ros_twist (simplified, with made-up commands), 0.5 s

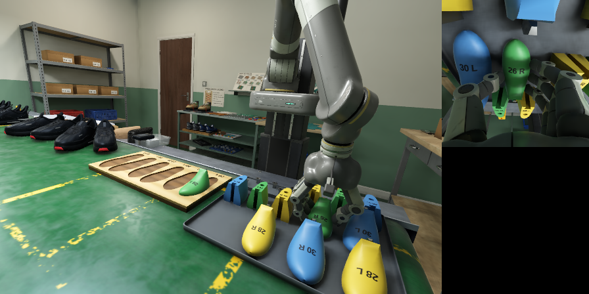R 430 302 39, -24 -2 -97, 9 -100 0, 47, tips 0 -34 176, 30 35 178, 0 36 178, -30 31 178. Base. Camera 966 358 317, -78 -57 -26, -60 80 7

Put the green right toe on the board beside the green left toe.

twist: {linear: {x: 0.000, y: -0.001, z: 0.028}, angular: {x: 0.00, y: 0.00, z: 0.00}}
gripper: {position: 0.031}
thumb: {thumb_x: 0.000, thumb_y: 0.007, thumb_z: -0.003}
index: {index_x: 0.000, index_y: -0.008, index_z: -0.001}
middle: {middle_x: 0.000, middle_y: -0.005, middle_z: -0.001}
ring: {ring_x: 0.000, ring_y: -0.008, ring_z: -0.002}
cmd_vel: {linear: {x: 0.000, y: 0.000}, angular: {z: 0.000}}
